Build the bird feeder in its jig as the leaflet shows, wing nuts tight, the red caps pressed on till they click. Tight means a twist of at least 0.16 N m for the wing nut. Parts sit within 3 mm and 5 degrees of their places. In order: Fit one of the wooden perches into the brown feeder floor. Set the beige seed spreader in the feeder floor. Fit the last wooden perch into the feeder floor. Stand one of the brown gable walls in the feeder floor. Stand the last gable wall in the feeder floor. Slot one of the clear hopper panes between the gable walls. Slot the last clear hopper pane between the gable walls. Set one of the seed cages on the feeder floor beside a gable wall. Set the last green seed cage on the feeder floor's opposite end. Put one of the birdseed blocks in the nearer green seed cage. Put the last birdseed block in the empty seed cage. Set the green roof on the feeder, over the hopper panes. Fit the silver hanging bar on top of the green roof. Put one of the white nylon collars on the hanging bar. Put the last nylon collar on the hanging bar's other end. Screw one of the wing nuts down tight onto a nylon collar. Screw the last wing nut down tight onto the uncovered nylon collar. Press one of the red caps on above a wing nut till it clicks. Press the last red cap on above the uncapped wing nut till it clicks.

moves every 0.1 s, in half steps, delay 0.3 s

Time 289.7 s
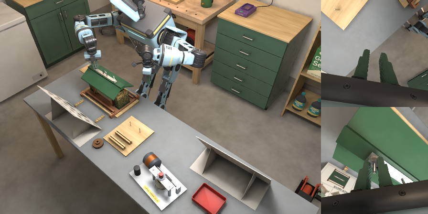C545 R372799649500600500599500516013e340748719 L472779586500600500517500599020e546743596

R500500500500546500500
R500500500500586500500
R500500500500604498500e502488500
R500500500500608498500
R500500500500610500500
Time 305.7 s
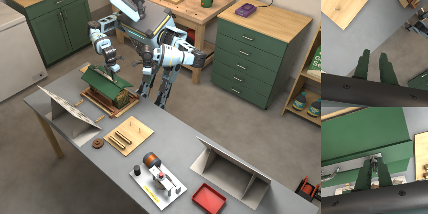C545 R409798616500600500559500419013e374741684 L472779586500600500517500599020e546743596

R498504500500604500500
R498504502500604500500
R498504502500604500500
R498504502500604500500
R498504502500606500500e506482500
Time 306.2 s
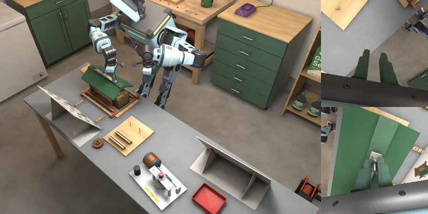C545 R409798615500600500466500406013e374738684 L473779586500600500517500599020e546743596

R498504502502604500500
R500504502502604500500
R500504502500604500500
R500504502500604500500e512480500
R500504502502604500500
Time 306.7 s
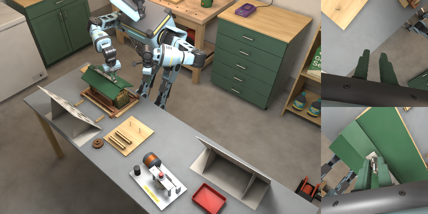C545 R409798615500600500403500476013e376734684 L472779586500600500517500599020e546743596

R500504502502604500500
R500504502500604500500
R500504502500604500500
R500504502502604500500
R502504502502604500500e510492498
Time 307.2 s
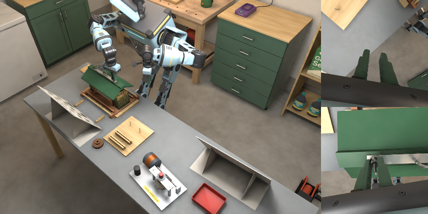C545 R409798615500600500426500567013e379729685 L472779586500600500517500599020e546744596

R502504502500604500500
R502504502500604498500e502498498
R502504502500602498500e498504498
R500504502500596500500e500502498
R500504500500560500500
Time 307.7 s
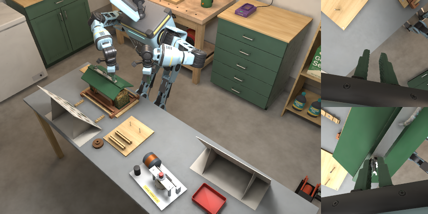C545 R409798615499600500515500599013e381726685 L472779586500600500517500599020e546743596

hold
R500504500500504500500
hold
hold
R500504500500496500531
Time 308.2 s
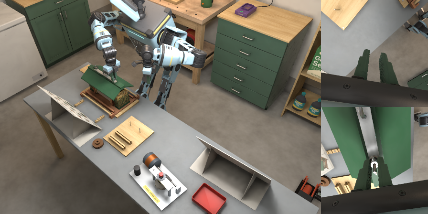C545 R409798616500600500565500576013e381726685 L472779586500600500517500599020e546743596

R500504500500488500500
R500502500500456500500
R500498500500424500500
R502498500500410500500
R500500500500406500500
